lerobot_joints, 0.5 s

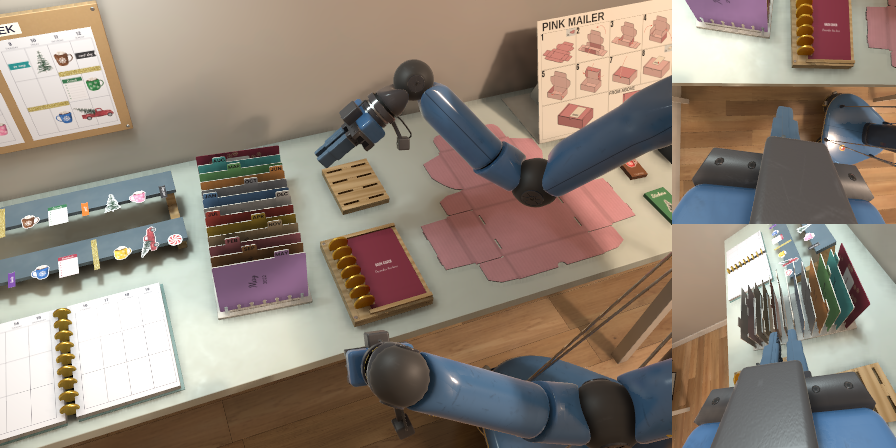R joints 28 24 103 34 -85 -19, 654 -384 217, 76 23 -61, 12 -97 -21, 13. L joints -7 36 81 35 -106 -67, 626 22 158, 3 -56 -83, -100 -5 0, 0. Torso joints 622. Base. Camera 759 470 1035, -10 -64 -77, -99 12 3
{"right_j1.pos": 28.4, "right_j2.pos": 24.4, "right_j3.pos": 102.7, "right_j4.pos": 34.3, "right_j5.pos": -85.2, "right_j6.pos": -19.0, "right_grip.pos": 14, "left_j1.pos": -7.3, "left_j2.pos": 35.8, "left_j3.pos": 80.8, "left_j4.pos": 35.2, "left_j5.pos": -106.1, "left_j6.pos": -66.7, "left_grip.pos": 0, "t1.pos": 621.6, "forward.pos": 0.0, "left.pos": 0.0, "turn_left.pos": 0.0}

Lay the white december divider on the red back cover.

{"right_j1.pos": 28.4, "right_j2.pos": 24.9, "right_j3.pos": 103.4, "right_j4.pos": 34.2, "right_j5.pos": -86.2, "right_j6.pos": -18.3, "right_grip.pos": 14, "left_j1.pos": -7.3, "left_j2.pos": 36.2, "left_j3.pos": 81.5, "left_j4.pos": 35.4, "left_j5.pos": -107.1, "left_j6.pos": -66.0, "left_grip.pos": 0, "t1.pos": 588.0, "forward.pos": 0.0, "left.pos": 0.1, "turn_left.pos": 0.0}
